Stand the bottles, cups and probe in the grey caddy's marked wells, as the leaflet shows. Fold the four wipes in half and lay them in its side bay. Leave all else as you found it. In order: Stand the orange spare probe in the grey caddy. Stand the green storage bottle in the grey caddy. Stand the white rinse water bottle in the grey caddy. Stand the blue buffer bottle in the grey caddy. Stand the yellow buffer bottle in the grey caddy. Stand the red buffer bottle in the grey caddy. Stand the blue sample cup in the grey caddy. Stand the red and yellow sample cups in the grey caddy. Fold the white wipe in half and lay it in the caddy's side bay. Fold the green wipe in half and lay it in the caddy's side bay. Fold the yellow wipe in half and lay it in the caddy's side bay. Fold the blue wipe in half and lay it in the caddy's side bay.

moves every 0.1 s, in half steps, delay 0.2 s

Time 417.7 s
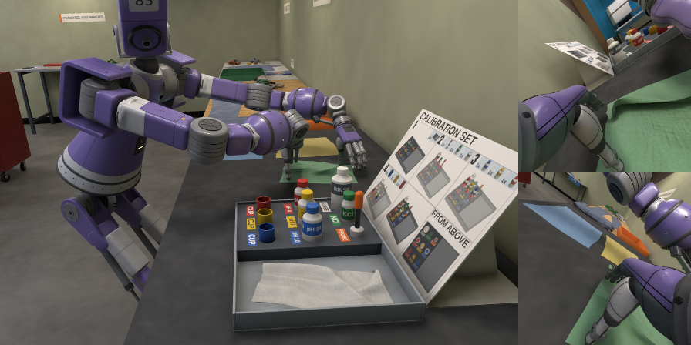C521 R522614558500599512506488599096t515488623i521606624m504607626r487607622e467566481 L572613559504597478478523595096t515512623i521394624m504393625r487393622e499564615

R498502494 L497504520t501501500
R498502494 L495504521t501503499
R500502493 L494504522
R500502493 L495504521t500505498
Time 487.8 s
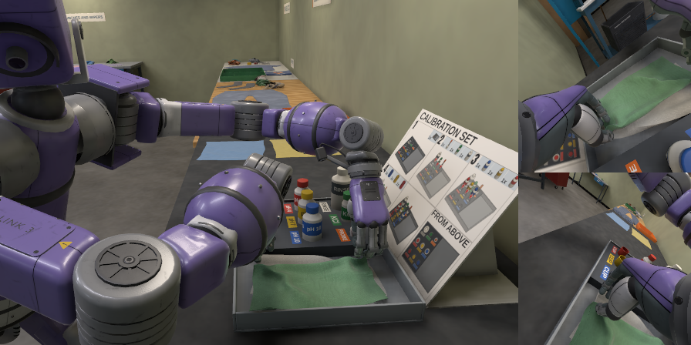C521 R497604417500600500496500600017t515531624i521563625m504562625r487562622e468560328 L547604419499599513496487599016t515469624i521438625m504438626r487438622e493554483

R500486497 L499486496
R500492497 L499492498
R500496497 L499496498
R502498499
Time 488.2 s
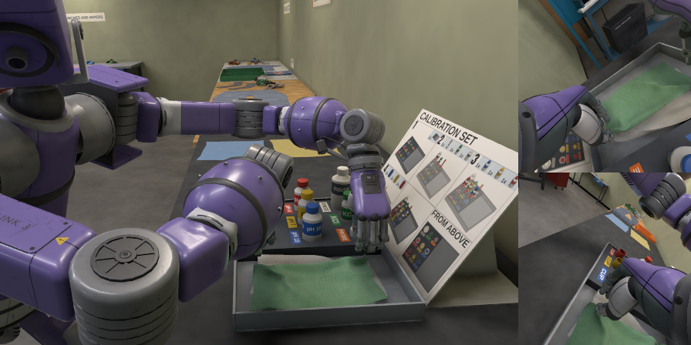C521 R497601417500600500496500600017t515531624i521563625m504562625r487562622e468558327 L547601418499599513496487599016t515469624i521438625m504438626r487438622e494553483

hold
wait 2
R500494497 L500494500
R500486497 L500486497
R502472493 L499474496
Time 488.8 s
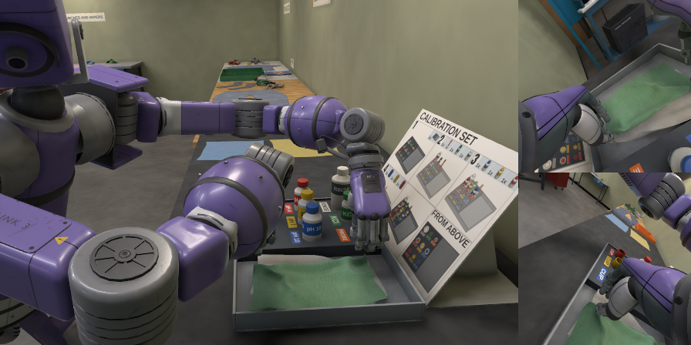C521 R497600416500600500496500600017t515531624i521563625m504562625r487562622e468558327 L547600418499599513496486599016t515469624i521438625m504438626r487438622e494553483

R503464490 L501466494
R503456488 L501458494e505476496
R502456486 L498456494
R504454485500498500500 L498456494497500500500
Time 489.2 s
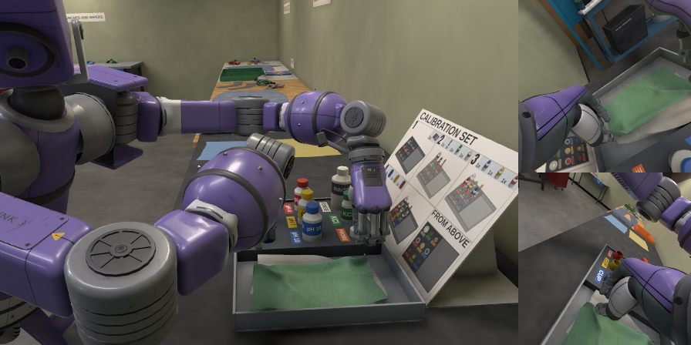C521 R498595415500600500496500600017t515531624i521563625m504562625r487562622e468555326 L547596418499599513496487599016t515469624i521438625m504438626r487438622e494551483

R503456480 L498456494494500499500
R505456476500498500500 L499454496490498500500
R504458475500498500500e497474485 L499454496487498499500
R504458475e498472487 L499454496487498499500
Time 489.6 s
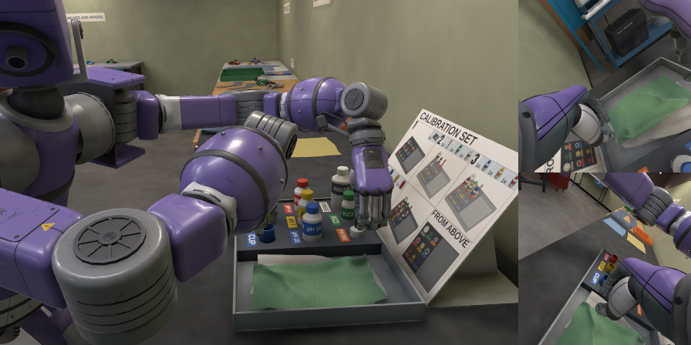C521 R498586412500600500495500600016t515531624i521563625m504562625r487562622e468551324 L547587416500599512496488599016t515469624i521438625m504438626r487438622e495547482

R503462478500498500500 L499460496489498498500
R504472482 L500470497492498499500
R503482490 L499482498
R502492496 L499492498497500502500
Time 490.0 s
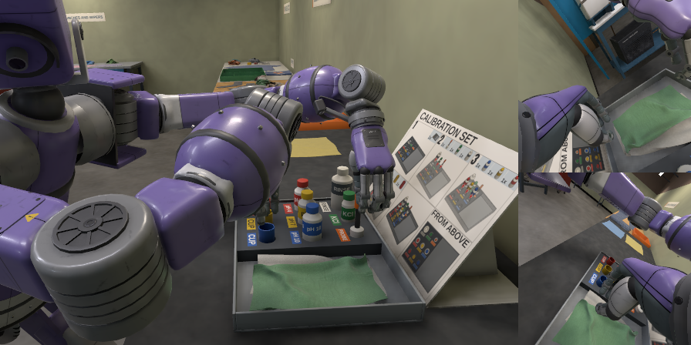C521 R499578407500600500494500600016t515531624i521563625m504562625r487562622e467546321 L547578415500600503494497600016t515469624i521438625m504438626r487438622e494546484

L500498500498500501500
R500500500 L500500500
hold
hold
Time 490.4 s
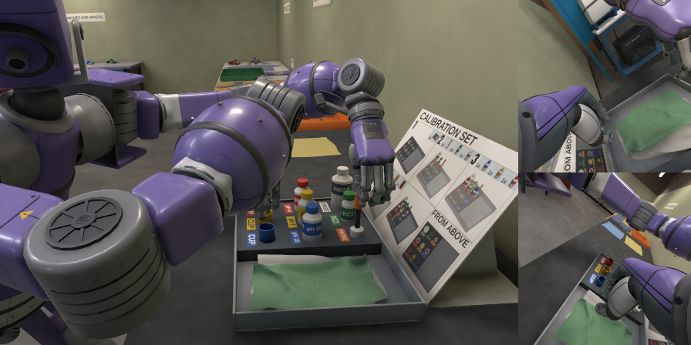C521 R499575405500600500494500600016t515531624i521563625m504562625r487562622e467545320 L546575415500600500494500600016t515469624i521438625m504438626r487438622e494545484

hold
R500500500 Lt500497500i500490500m501490499r501489500
Li499484502m501488501r501484502
Li499482502m501485502r501482503
Li500482501m500484502r500482501
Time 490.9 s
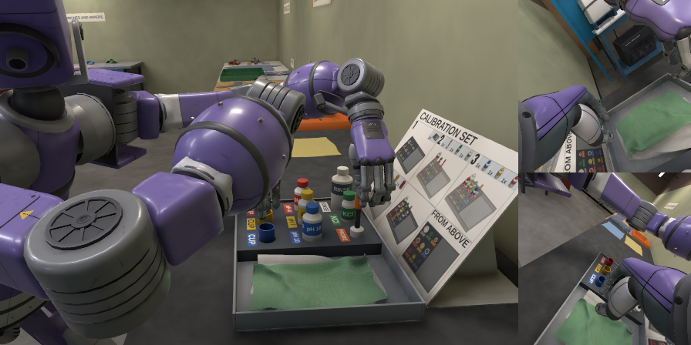C521 R499575405500600500494500600016t515531624i521563625m504562625r487562622e467545320 L546575415500600501494499600020t515468624i521433625m504433625r488432622e494545484

Li501482499m500485501r500483499
Li501483498m500486499r500486498
Li500488498m500487498r500488498
Li500494499m500489498
